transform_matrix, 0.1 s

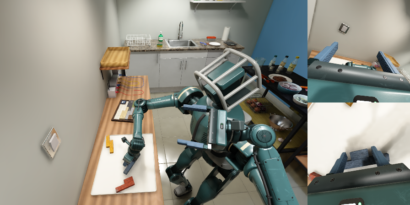R 497 -154 30, 22 -29 -93, -80 -60 0, 69. L 353 131 537, 75 -66 -7, -59 -71 39, 110. Base. Camera 589 404 880, -34 -72 -60, -91 42 1
right matrix: 0.561 -0.798 0.219 0.497 -0.742 -0.603 -0.293 -0.154 0.366 0.002 -0.931 0.030; gripper: 0.069
left matrix: 0.306 -0.592 0.746 0.353 0.247 -0.707 -0.663 0.131 0.919 0.387 -0.070 0.537; gripper: 0.110
base: 0.000 0.000 0.000

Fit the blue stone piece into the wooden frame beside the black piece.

right matrix: 0.562 -0.798 0.220 0.497 -0.742 -0.603 -0.292 -0.154 0.366 0.001 -0.931 0.027
left matrix: 0.306 -0.592 0.745 0.353 0.247 -0.707 -0.663 0.131 0.920 0.387 -0.069 0.537
